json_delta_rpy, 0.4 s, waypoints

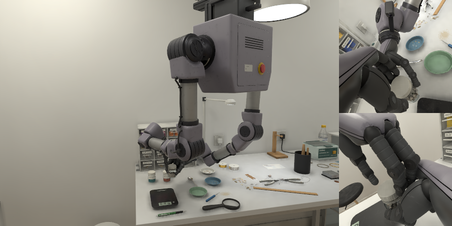R 349 47 865, -23 80 -56, 95 32 7, 38, tips 14 19 124, 23 71 125, 5 74 126, -12 42 56, -28 39 51. L 349 48 909, -1 1 -100, -8 100 1, 52, tips 15 -12 124, 23 -80 126, 5 -80 125, -11 -40 66, -27 -37 59. Base. Camera -511 743 1332, 77 -62 -13, -63 -78 -3

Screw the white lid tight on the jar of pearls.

{"right": {"position": {"x": 1.8, "y": -0.5, "z": 0.1}, "rotation": {"roll": 0.3, "pitch": -0.2, "yaw": -8.2}, "grip": 0.24, "thumb": {"thumb_x": 4.9, "thumb_y": 35.3, "thumb_z": -11.2}, "index": {"index_x": -0.9, "index_y": -17.2, "index_z": -4.9}, "middle": {"middle_x": 0.0, "middle_y": -18.5, "middle_z": -6.7}, "ring": {"ring_x": 0.1, "ring_y": 0.0, "ring_z": -0.1}, "little": {"little_x": 0.2, "little_y": 0.1, "little_z": -0.1}}, "left": {"position": {"x": 1.1, "y": -1.9, "z": -6.7}, "rotation": {"roll": -0.3, "pitch": -0.6, "yaw": 11.8}, "grip": 0.44, "thumb": {"thumb_x": 0.2, "thumb_y": -5.2, "thumb_z": 0.0}, "index": {"index_x": -1.2, "index_y": 8.1, "index_z": 0.0}, "middle": {"middle_x": 0.0, "middle_y": 3.3, "middle_z": 0.9}, "ring": {"ring_x": -0.1, "ring_y": 0.0, "ring_z": 0.1}, "little": {"little_x": -0.4, "little_y": -0.6, "little_z": 0.2}}, "base": {"forward": 0.1, "left": 0.0, "turn_left": 0.0}}
